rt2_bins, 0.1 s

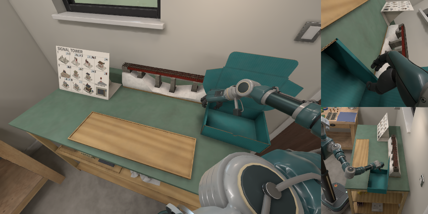R 299 -595 99, 16 -30 -94, 89 45 1, 38, tips 15 19 124, 23 72 126, 6 72 125, -10 40 66, -21 39 60. Base. Head -42 46. Camera 110 -60 609, 52 -46 -72, -67 -74 0

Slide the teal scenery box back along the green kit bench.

0 128 128 126 128 128 128 175 128 129 128 128 127 128 128 127 128 128 128 128 128 128 128 128 128 128 128 128
